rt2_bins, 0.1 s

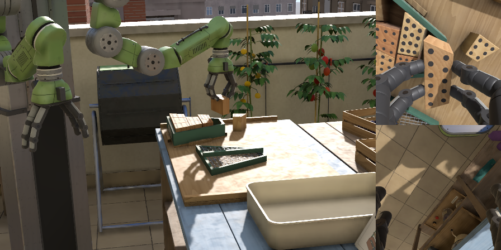R 397 -230 229, 0 0 -100, 0 100 0, 126, tips 18 -74 147, 18 74 147, -18 74 147, -18 -74 147. L 196 591 162, 0 -1 -100, 35 94 -1, 29, tips 18 22 146, 18 -23 146, -18 -23 146, -18 22 146. Base. Camera 1564 -885 613, -70 66 -27, 69 72 -3

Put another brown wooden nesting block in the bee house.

0 128 128 128 128 128 128 0 128 128 128 128 128 128 128 128 128 128 128 128 126 124 128 129 127 113 226 128 128 128 128 128 128 128 128 128 128 128 128 128 128 128
